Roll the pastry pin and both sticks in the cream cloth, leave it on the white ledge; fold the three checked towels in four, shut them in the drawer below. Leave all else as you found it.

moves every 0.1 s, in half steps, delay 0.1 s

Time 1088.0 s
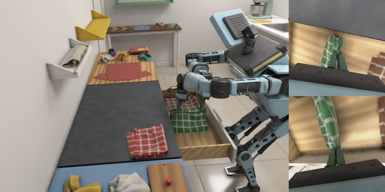C527 R587700585493596471493528596004e584646676 L547700582482594471493528596005e593634531

L500504512
hold
R498500500
hold
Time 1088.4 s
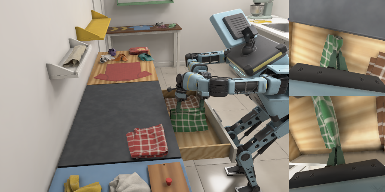C527 R587701586493595470494530595004e584647678 L547701583482594470493530595005e593634533

hold
R498504510496498498500e502498518 L500504510496502502500
R496510520492498498500 L500510518492502500500
R493516528492500498500 L497516528492502500500
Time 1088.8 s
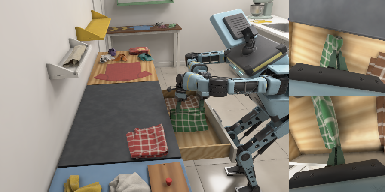C527 R587702588493594468493532594004e584647682 L547702585483593467493532594005e593635536

R495520532492500496500 L497518532492504502500
R495522534492498498500 L499520534492504502500
R495524538492498498500 L497522536494504502500
R495524538492498496500 L497522536494504502500
